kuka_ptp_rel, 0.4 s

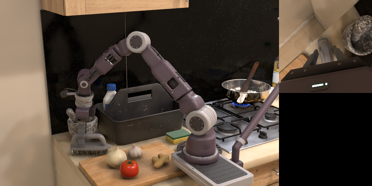R joints -32 39 20 96 -27 41 4, 495 290 974, 16 5 -99, 88 -47 12, 60. Camera -859 740 1602, 84 -44 -31, -47 -88 -2

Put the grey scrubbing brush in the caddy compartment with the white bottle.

GRIP(0.2)
